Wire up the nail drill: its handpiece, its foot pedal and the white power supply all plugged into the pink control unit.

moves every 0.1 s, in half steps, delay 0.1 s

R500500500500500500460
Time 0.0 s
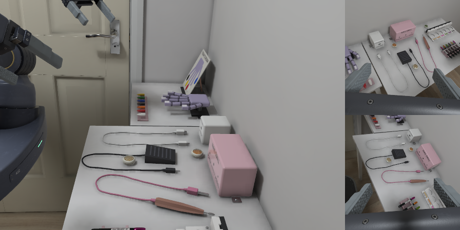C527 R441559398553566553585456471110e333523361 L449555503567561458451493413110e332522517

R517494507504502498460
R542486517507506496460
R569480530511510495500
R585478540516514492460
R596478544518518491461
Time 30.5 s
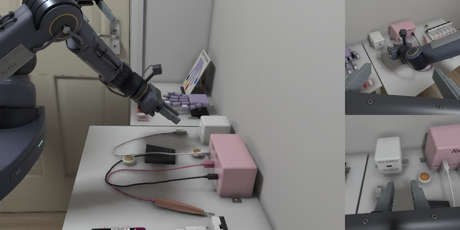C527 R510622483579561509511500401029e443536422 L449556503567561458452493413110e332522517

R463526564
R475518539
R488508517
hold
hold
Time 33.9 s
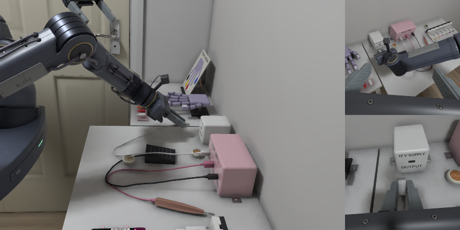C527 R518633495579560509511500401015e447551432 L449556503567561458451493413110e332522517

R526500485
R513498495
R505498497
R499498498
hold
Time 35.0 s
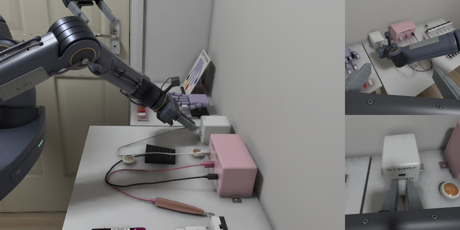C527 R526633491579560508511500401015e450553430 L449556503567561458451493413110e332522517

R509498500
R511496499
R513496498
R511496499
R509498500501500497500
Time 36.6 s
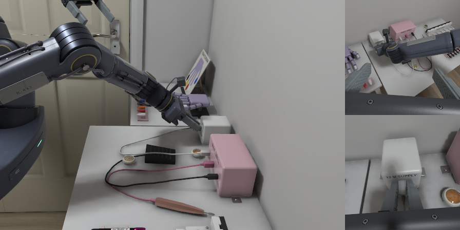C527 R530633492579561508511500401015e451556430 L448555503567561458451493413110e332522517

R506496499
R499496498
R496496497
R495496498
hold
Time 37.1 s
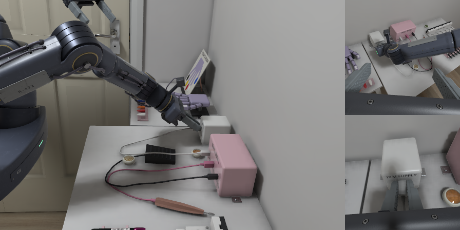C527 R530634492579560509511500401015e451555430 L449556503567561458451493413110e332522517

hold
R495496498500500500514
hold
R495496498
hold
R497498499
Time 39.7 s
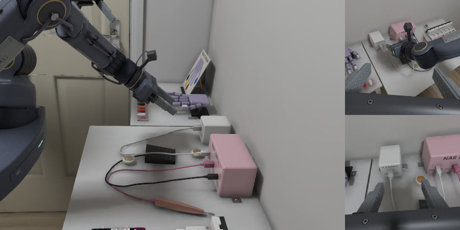C527 R508611479579560509511500401066e439528416 L449556503567561458451493413110e332522517

done
